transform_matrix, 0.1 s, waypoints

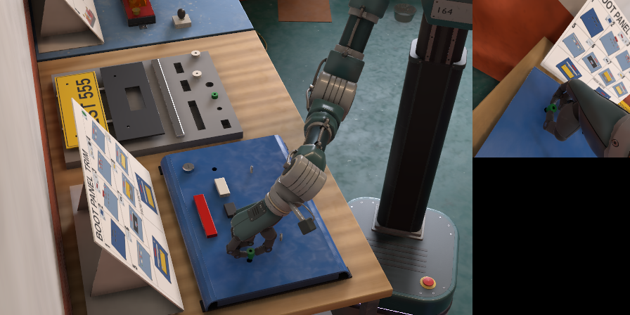R 639 -330 52, 0 -1 -100, 46 -89 1, 5, tips 17 32 106, 18 60 108, 6 44 67, -10 42 60, -21 41 54. Base. Camera 1623 -112 1271, -71 -18 -68, -26 97 1
matrix: 0.889 0.458 -0.004 0.639 0.458 -0.889 -0.010 -0.330 -0.008 0.007 -1.000 0.052; gripper: 0.005; thumb: 0.017 0.032 0.106; index: 0.018 0.060 0.108; middle: 0.006 0.044 0.067; ring: -0.010 0.042 0.060; little: -0.021 0.041 0.054
base: 0.000 0.000 0.000

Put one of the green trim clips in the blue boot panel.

matrix: 0.889 0.458 -0.002 0.640 0.457 -0.888 -0.047 -0.331 -0.024 0.040 -0.999 0.045; gripper: 0.002; thumb: 0.017 0.033 0.106; index: 0.019 0.056 0.106; ring: -0.010 0.041 0.059
